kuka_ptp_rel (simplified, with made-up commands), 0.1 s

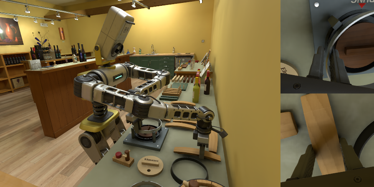R joints 75 2 -88 32 81 -78 -150, 592 -90 24, 0 0 -100, -1 -100 0, 43. L joints 84 -8 -99 102 83 -90 96, 258 -91 94, 3 11 -99, 26 96 11, 12. Torso joints 416. Base. Camera 571 -791 554, -36 88 -31, 93 37 -5

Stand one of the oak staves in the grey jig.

R: PTP_REL {A1 0.36, A2 0.49, A3 0.10, A4 1.06, A5 -0.03, A6 -0.45, A7 0.53}
R: GRIP(33.5)
L: PTP_REL {A1 0.36, A2 0.03, A3 0.48, A4 0.22, A5 0.41, A6 -0.36, A7 0.09}
